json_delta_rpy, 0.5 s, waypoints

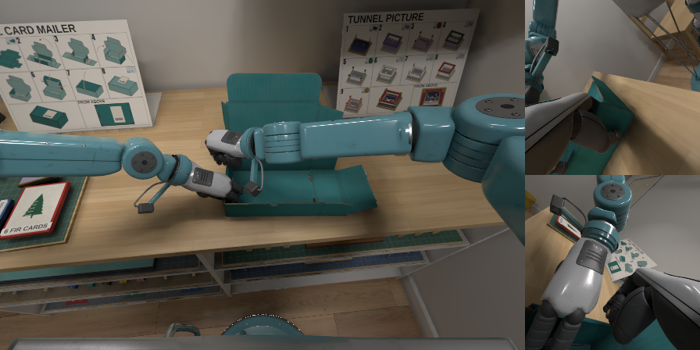R 506 105 94, 24 24 -94, 45 83 33, 0, tips 21 44 80, 17 47 124, 6 43 74. L 439 94 31, 23 -14 -96, 12 99 -11, 3, tips 16 -44 122, 21 -63 124, 5 -62 125. Base. Head 0 54. Camera 148 0 535, 58 0 -81, 0 -100 0

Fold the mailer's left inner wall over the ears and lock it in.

{"right": {"thumb": {"thumb_x": 0.3, "thumb_y": 0.4, "thumb_z": 0.2}, "index": {"index_x": -0.2, "index_y": 1.1, "index_z": 1.0}, "middle": {"middle_x": -0.1, "middle_y": -0.1, "middle_z": -0.4}}, "left": {"grip": 0.00, "thumb": {"thumb_x": 0.5, "thumb_y": 0.6, "thumb_z": 0.1}, "index": {"index_x": 0.1, "index_y": 0.0, "index_z": 0.0}, "middle": {"middle_x": 0.0, "middle_y": 0.0, "middle_z": 0.1}}, "base": {"forward": -0.1, "left": 0.0, "turn_left": 0.0}}
